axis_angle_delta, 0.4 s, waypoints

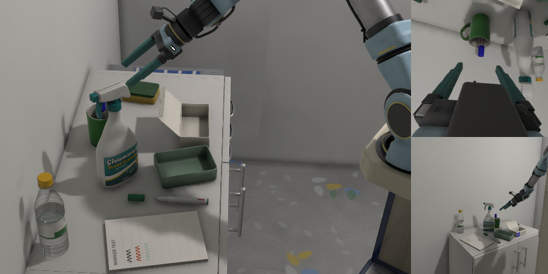R 231 -818 206, 58 -51 -63, 66 75 0, 80. Camera 1284 134 1109, -65 -45 -61, -58 81 3

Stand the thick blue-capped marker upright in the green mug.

done
